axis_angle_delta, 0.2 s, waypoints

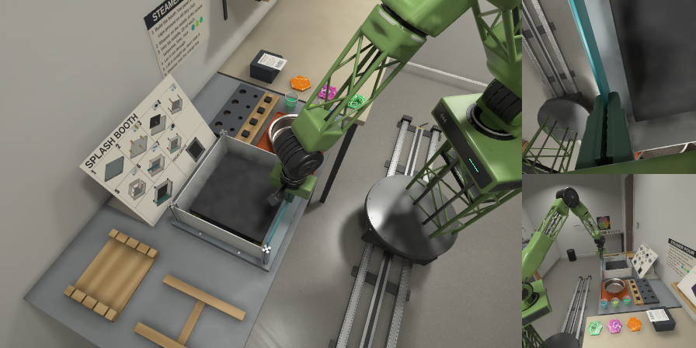R 790 173 161, -2 -3 -100, 82 -57 0, 2. Base. Camera 947 558 938, -10 -53 -84, -99 15 2

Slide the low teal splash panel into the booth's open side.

position: 0.1 0.1 -0.3; rotation: 0.99 -0.16 -0.01 0.5; gripper: 0.0
